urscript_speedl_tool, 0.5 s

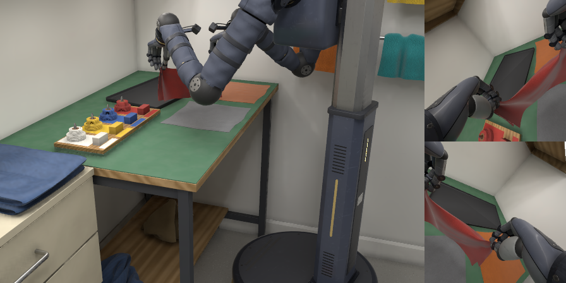R 19 429 1837, -7 99 15, -52 -17 84, 0, tips 17 49 121, 23 60 126, 3 53 123, -12 52 122, -28 54 109. L -172 429 1748, -7 98 16, 30 17 -94, 0, tips 16 -49 121, 23 -57 126, 3 -54 124, -12 -50 122, -27 -53 109. Base. Camera 596, 0 38 93, 100 0 0

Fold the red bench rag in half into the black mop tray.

speedl(in_tool([0.000, 0.000, 0.000, 0.00, 0.00, 0.00]), a=5) # right
rq_move(255) # right
set_thumb([0.000, 0.000, 0.000]) # right
set_index([0.000, 0.000, 0.000]) # right
set_middle([0.000, 0.000, 0.000]) # right
set_ring([0.000, 0.000, 0.000]) # right
set_little([0.000, 0.000, 0.000]) # right
speedl(in_tool([0.000, 0.000, 0.000, 0.00, 0.00, 0.00]), a=5) # left
rq_move(255) # left
set_thumb([0.000, 0.000, 0.000]) # left
set_index([0.000, 0.000, 0.000]) # left
set_middle([0.000, 0.000, 0.000]) # left
set_ring([0.000, 0.000, 0.000]) # left
set_little([0.000, 0.000, 0.000]) # left
set_base([0.000, 0.000, 0.002])
